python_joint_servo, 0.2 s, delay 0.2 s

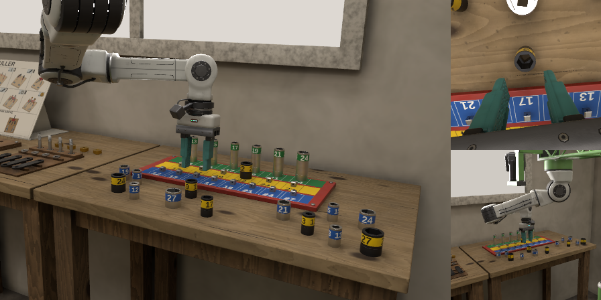R joints -57 72 99 118 -73 -92 -67, 666 -31 67, -6 -1 -100, -9 100 0, 45. Torso joints 481. Base. Camera -248 -522 356, 88 40 -24, 42 -91 4
arm.servo_j([-0.999, 1.251, 1.736, 2.053, -1.273, -1.602, -1.166])
arm.gripper.move(0.045)
torso.move(0.481)
base.move(0.000, 0.000, 0.000)

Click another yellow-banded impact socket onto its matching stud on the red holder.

arm.servo_j([-1.044, 1.221, 1.830, 2.119, -1.149, -1.546, -1.212])
